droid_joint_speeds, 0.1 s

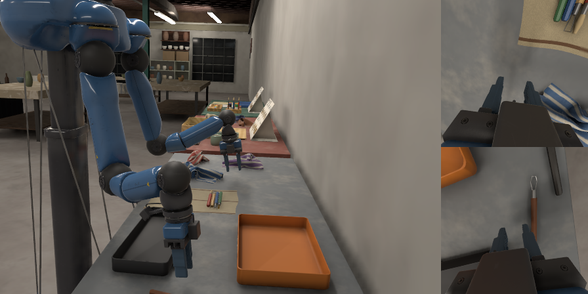R joints 47 15 98 4 -106 -38, 403 -546 858, 12 -4 -99, -15 -99 2, 31. L joints 6 9 110 1 -109 -96, 504 259 882, 17 0 -99, -99 0 -17, 42. Torso joints 668. Base. Camera 517 -1359 1342, -4 97 -22, 100 5 4

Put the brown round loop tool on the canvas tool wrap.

[0.21, 0.23, -0.34, 0.02, 0.02, 0.08, 0.67, 0.00, 0.00, 0.00, 0.00, 0.00, 0.00, 0.56, 0.000, 0.000, 0.000, 0.00]
